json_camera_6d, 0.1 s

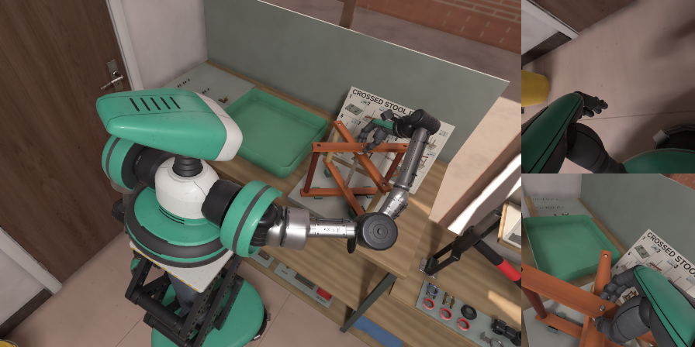R 346 -96 1037, -40 64 66, -7 -74 67, 24, tips 16 26 124, 24 64 126, 7 65 125, -10 43 56, -22 42 50. L -557 475 1550, 38 74 55, 92 -22 -34, 96, tips 15 12 123, 21 -106 124, 4 -106 125, -13 -107 122, -28 -104 102. Base. Camera 1829, 6 -66 -75
{"right": {"position": [0.346, -0.096, 1.037], "rotation": [-0.914, -0.218, -0.342, -0.073, -0.741, 0.668], "gripper": 0.024, "thumb": [0.016, 0.026, 0.124], "index": [0.024, 0.064, 0.126], "middle": [0.007, 0.065, 0.125], "ring": [-0.010, 0.043, 0.056], "little": [-0.022, 0.042, 0.050]}, "left": {"position": [-0.557, 0.475, 1.550], "rotation": [0.130, -0.634, 0.763, 0.917, -0.216, -0.336], "gripper": 0.096, "thumb": [0.015, 0.012, 0.123], "index": [0.021, -0.106, 0.124], "middle": [0.004, -0.106, 0.125], "ring": [-0.013, -0.107, 0.122], "little": [-0.028, -0.104, 0.102]}, "base": [0.000, 0.000, 0.000]}

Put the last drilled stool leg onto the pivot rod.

{"right": {"position": [0.348, -0.092, 1.034], "rotation": [-0.907, -0.210, -0.366, -0.069, -0.781, 0.621], "gripper": 0.009, "thumb": [0.020, 0.062, 0.109], "index": [0.021, 0.043, 0.118], "middle": [0.006, 0.048, 0.118], "ring": [-0.010, 0.043, 0.056], "little": [-0.022, 0.042, 0.050]}, "left": {"position": [-0.557, 0.475, 1.550], "rotation": [0.130, -0.634, 0.762, 0.917, -0.216, -0.336], "gripper": 0.096, "thumb": [0.015, 0.012, 0.123], "index": [0.021, -0.106, 0.124], "middle": [0.004, -0.106, 0.125], "ring": [-0.013, -0.107, 0.122], "little": [-0.028, -0.104, 0.102]}, "base": [0.000, 0.000, 0.000]}
